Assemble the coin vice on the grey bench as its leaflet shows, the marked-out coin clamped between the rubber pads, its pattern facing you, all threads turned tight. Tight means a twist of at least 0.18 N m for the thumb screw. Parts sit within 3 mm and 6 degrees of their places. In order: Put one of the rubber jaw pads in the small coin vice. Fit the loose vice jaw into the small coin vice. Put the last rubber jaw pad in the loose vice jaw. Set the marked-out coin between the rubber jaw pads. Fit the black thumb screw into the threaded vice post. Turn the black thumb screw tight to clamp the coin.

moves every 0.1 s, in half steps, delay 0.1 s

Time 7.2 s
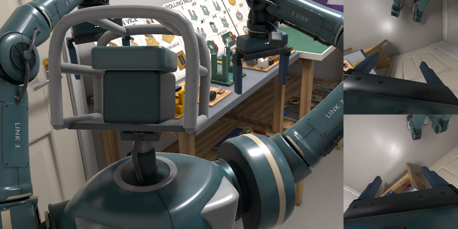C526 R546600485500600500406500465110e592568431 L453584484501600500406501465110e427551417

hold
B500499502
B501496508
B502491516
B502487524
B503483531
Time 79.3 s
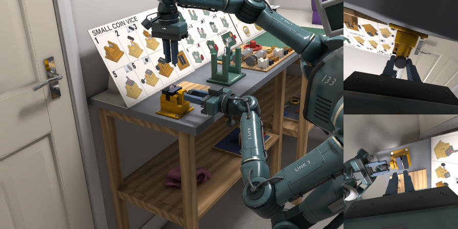C526 R491611574501600500420500560016e558576602 L503635566420501560440485421030e541657461

L500498502416500565500
L500498502416500565500e465414491
L500498502416500565500
L500498502416500565500e475410501
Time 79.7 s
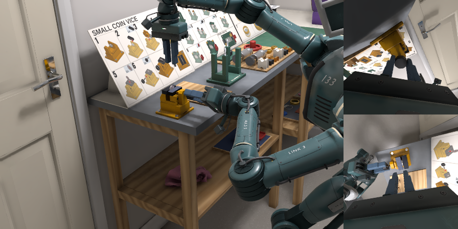C526 R491611574501600500420500560016e558576602 L503636565420501560465418454030e533638458

L500498502416502565500
L502498502416502565500e487408514
L502498502418502566500
L502498502418502566500
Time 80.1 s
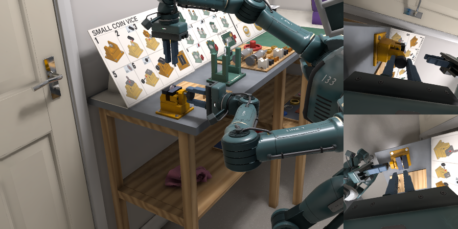C526 R491612574501600500420500560016e558577602 L503636565420501560510402515030e530619461

L502498502416502565500e506408532
L502498502416502567500
L501498504416502567500
L501498504418502566500e526414546
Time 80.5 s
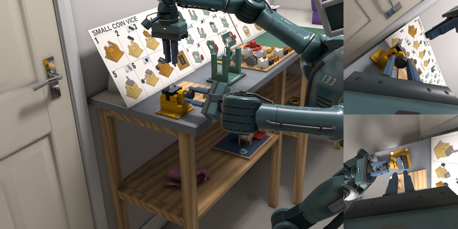C526 R491611574501600500420500560016e558576602 L503636565420501560549445567030e533599468

L501498504416504565500
L501498504416504565500
L501498504416502565500e536440546
L501498504416502565500e521468527
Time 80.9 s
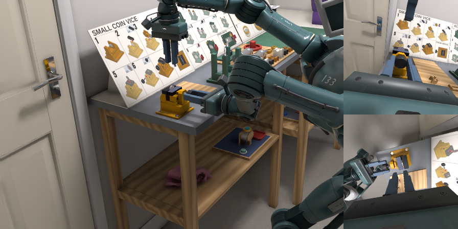C526 R491611574501600500420500560016e558576602 L503636565420501559558522578030e540583479

L501498504416504565500e508488510
L501498504416504565500e498502498
L501498504416502565500e500500500
L501498504416502565500e498502498
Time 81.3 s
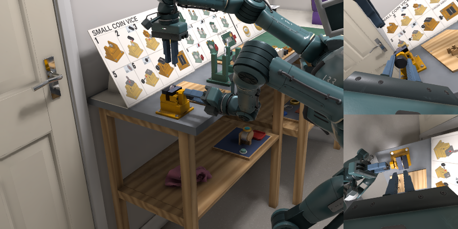C526 R491611574501600500420500560016e558576602 L503635565420500560531585542030e542581480

L501498504416502565500e500498500
L501498504421502560500e507492507
L501498504452502539500
L501498504483502515500
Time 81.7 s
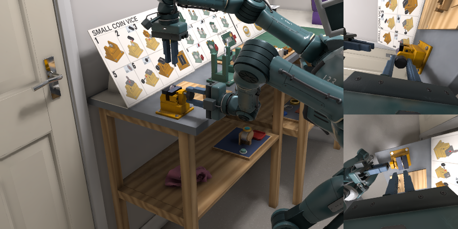C526 R491611574501600500420500560016e558576602 L503635565420501560489598485030e543580482

hold
hold
L501498504540502471510
L501498504579502442500
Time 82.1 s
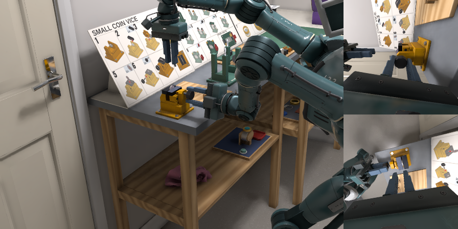C526 R491611574501600500420500560016e558576602 L503635565420501560488598484030e541582480

L500500502595502431500
L500502498593502430500
L500500498591500430500
L500500500591500430500
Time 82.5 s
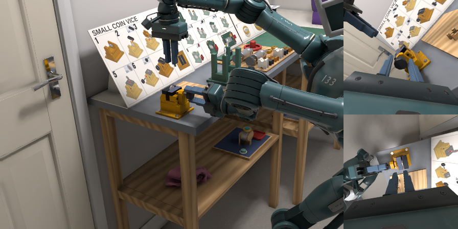C526 R491611574501600500420500560016e558576602 L503635566420500560537579548040e532601467

L500500500593500432500
L500500498593500432500
L500500500591502432500
L500500500591502432500e508594479
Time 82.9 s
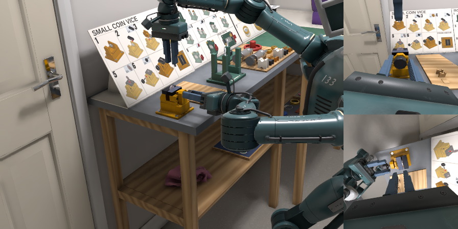C526 R491611574501600500420500560016e558576602 L503635566420500560560505580040e530623460

L498500500591500432500
L502500500591500432500
L500502498591500432500
L500500500593500432500e534592505
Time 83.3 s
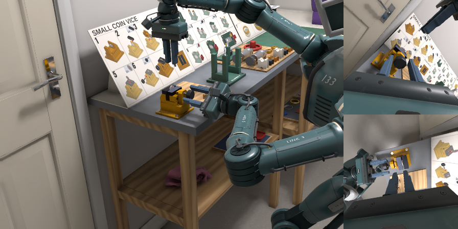C526 R491611574501600500420500560016e558576602 L503635566420501560542428556040e535644459

L500500500593500432500
L502500500591502432500
L500500500591502432500
L500500500591500432500e557578531
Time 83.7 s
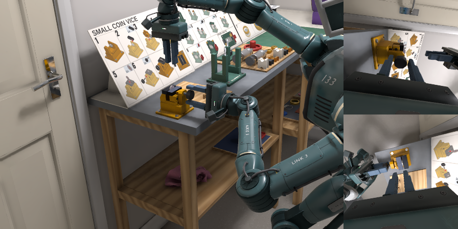C526 R491611574501600500420500560016e558576602 L503635566421500561494400493040e545663462

L500500500591500432500
L502500500591500432500
L500500500591500432500
L500500500591500432500
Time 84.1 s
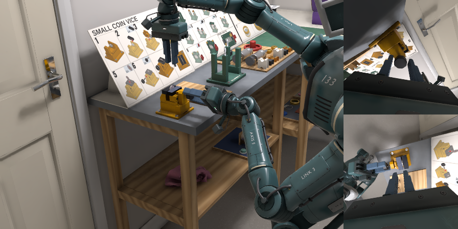C526 R491611574501600500420500560016e558576602 L503635566421500561450442435040e560678472

L500502500591500432500e583542563
L500500500591500432500e560524546
L500500500591500432500e525508519
L500500500593500432500e507502505
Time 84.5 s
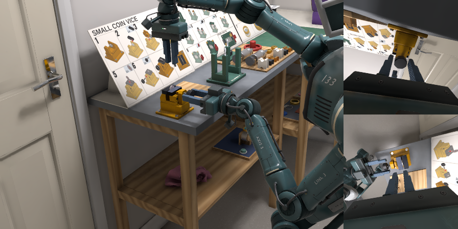C526 R491611574501600500420500560016e558576602 L503635566421500561441524423040e573684482

L500500500593500432500e502500500
L500500500586500435500e504500503
L500500500553500459500e502500502
L500500500519500485500
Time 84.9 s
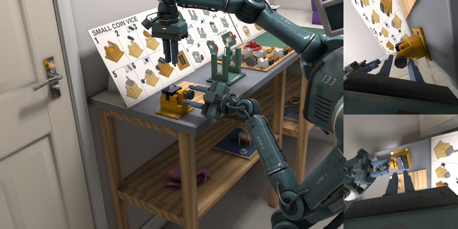C526 R491611574501600500420500560016e558576602 L503635566420500560469586459040e574684482

hold
hold
L500500500500500500480
hold
